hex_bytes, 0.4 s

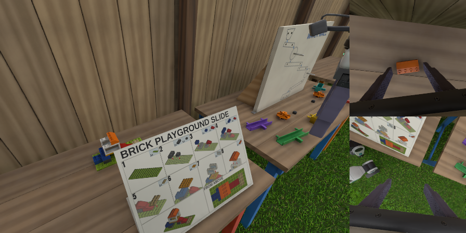R 352 229 321, 0 100 0, 68 0 73, 90. L -717 519 244, 0 100 0, 66 0 75, 86. Base. Camera 552, 0 56 83, 100 0 0

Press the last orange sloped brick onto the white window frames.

8008008008008008004B17FD7FA8B1800800800A34800800800
